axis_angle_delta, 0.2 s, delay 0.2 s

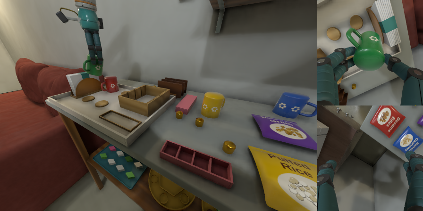R 427 -276 221, -1 0 -100, 64 77 -1, 126, tips 0 -75 146, 12 74 147, -12 74 147. L 324 565 161, -3 15 -99, 25 96 14, 47, tips 0 32 145, 12 -34 146, -12 -32 146. Base. Head 44 28. Camera 166 63 193, 64 61 -47, 69 -72 0

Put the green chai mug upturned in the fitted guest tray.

right position: 0.0 0.0 0.0; rotation: -0.90 0.37 -0.23 0.1; thumb: 0.0 0.0 0.0; index: 0.0 0.0 0.0; middle: 0.0 0.0 0.0
left position: -6.4 -1.3 -4.7; rotation: -0.57 -0.41 -0.71 19.8; gripper: 3.3; thumb: 0.0 -2.1 -0.7; index: 0.0 1.9 -0.4; middle: 0.0 1.8 -0.4
base: 0.0 0.0 0.0
head: -0.1 0.0
